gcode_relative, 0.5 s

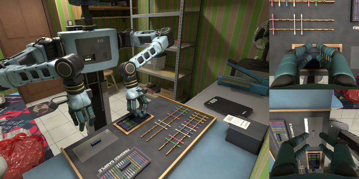R 490 -192 145, 0 0 -100, -98 -21 0, 26, tips 19 -21 131, 19 21 131, -19 21 131, -19 -21 131. L 468 73 75, 35 7 -93, 21 -98 0, 9, tips 19 13 131, 19 -12 131, -19 -13 131, -19 13 131. Base. Camera 986 -249 492, -78 45 -43, 51 86 -4

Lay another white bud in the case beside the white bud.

T1 G91 G1 X0.1 Y0.3 Z0.0 A0.0 B0.0 C0.0 S26.3
T2 G91 G1 X48.8 Y45.4 Z-22.1 A1.3 B-6.4 C0.0 S9.0
